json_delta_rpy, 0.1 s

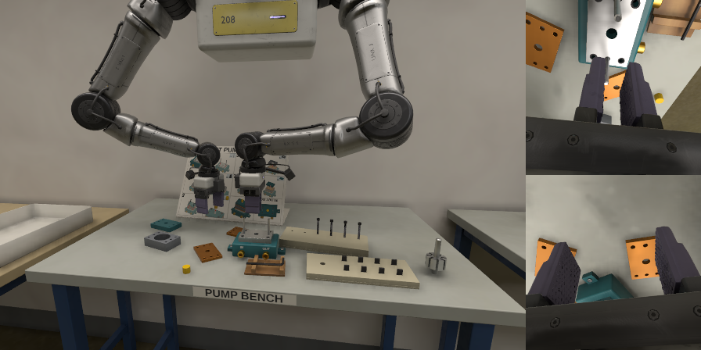R -22 -171 955, 0 0 -100, -94 35 0, 72. L 93 -9 994, 0 0 -100, 100 -4 0, 18. Base. Camera 817 111 1240, -97 -13 -21, -13 99 -1

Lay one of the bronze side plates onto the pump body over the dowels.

{"right": {"position": {"x": 0.3, "y": 22.0, "z": -10.9}}, "left": {"position": {"x": 3.1, "y": 23.5, "z": 1.1}, "rotation": {"roll": 0.1, "pitch": 0.0, "yaw": -0.4}, "grip": 0.30}}
